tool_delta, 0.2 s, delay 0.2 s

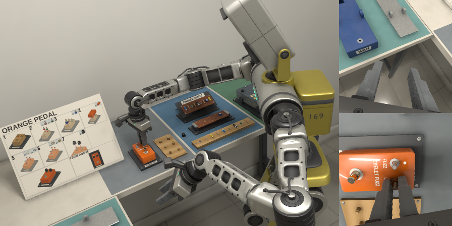R -239 921 1260, 1 100 0, -62 0 78, 11. L -135 820 830, -72 68 14, 19 0 98, 39. Base. Camera 982, -7 53 84, 99 14 0

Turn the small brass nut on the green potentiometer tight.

R500500500501500611497 L500500500 B500500500
